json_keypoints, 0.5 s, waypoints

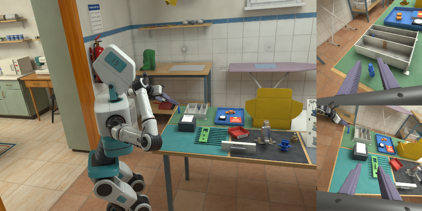R 353 -162 384, 59 55 -59, 77 -59 22, 42. L 578 426 102, 82 8 -57, 9 -100 0, 42. Base. Camera 75 -1516 907, 16 91 -38, 97 -21 -9
{"right": {"points": [282.3, -228.6, 453.9, 329.3, -143.8, 376.7, 377.5, -180.8, 390.5]}, "left": {"points": [480.4, 416.1, 170.4, 581.1, 395.0, 101.5, 575.3, 456.3, 101.7]}, "base": [0.0, 0.0, 0.000]}

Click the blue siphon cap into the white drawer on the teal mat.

{"right": {"points": [282.4, -228.4, 454.0, 329.3, -143.6, 376.7, 377.5, -180.7, 390.5]}, "left": {"points": [500.5, 417.3, 135.6, 601.2, 396.1, 66.5, 595.4, 457.4, 66.7]}}
